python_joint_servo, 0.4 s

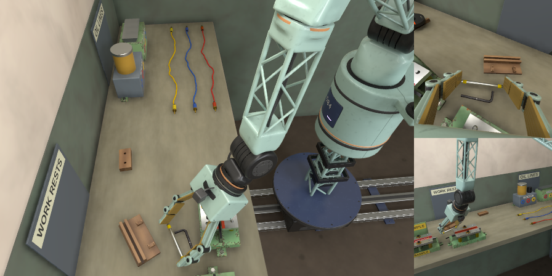R joints -36 51 118 20 -29 -6, 773 478 54, 60 24 -76, 36 -93 0, 119. Torso joints 220. Base. Camera 718 784 849, -7 -64 -77, -100 10 0
arm.servo_j([-0.635, 0.886, 2.054, 0.348, -0.510, -0.098])
arm.gripper.move(0.119)
torso.move(0.220)
base.move(0.000, 0.000, 0.000)

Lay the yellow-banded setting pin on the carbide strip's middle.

arm.servo_j([-0.694, 0.768, 2.207, 0.584, -0.566, -0.107])
arm.gripper.move(0.111)
